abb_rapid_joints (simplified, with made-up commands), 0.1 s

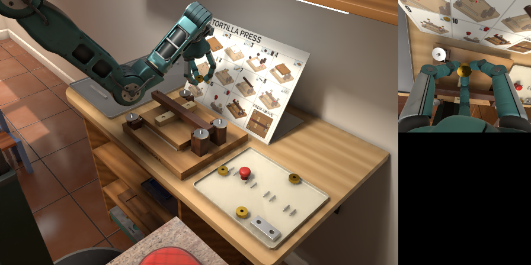R joints 16 30 101 43 -109 115, 566 -63 155, 15 -4 -99, -38 -93 -2, 24, tips 0 -20 152, 17 10 152, -18 10 152. Torso joints 749. Base. Camera -172 -780 723, 57 55 -61, 69 -72 -1
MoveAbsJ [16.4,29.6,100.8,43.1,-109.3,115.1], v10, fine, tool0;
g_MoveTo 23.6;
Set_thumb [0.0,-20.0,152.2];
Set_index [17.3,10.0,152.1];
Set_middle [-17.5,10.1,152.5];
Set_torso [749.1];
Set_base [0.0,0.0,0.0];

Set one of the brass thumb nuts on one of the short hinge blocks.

MoveAbsJ [11.7,28.8,97.4,43.7,-110.5,115.6], v300, fine, tool0;
g_MoveTo 8.6;
Set_thumb [0.0,-10.6,148.4];
Set_index [4.8,2.9,146.2];
Set_middle [-5.0,3.4,146.5];
